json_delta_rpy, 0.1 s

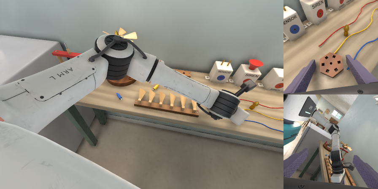R 327 -279 264, 8 99 -7, 90 -4 43, 128. L 576 -162 18, 63 -34 -69, -47 -88 0, 86. Base. Head 24 49. Camera 141 32 467, 60 27 -75, 41 -91 0

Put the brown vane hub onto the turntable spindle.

{"left": {"position": {"x": -0.1, "y": -0.1, "z": 0.8}, "grip": 0.36}}
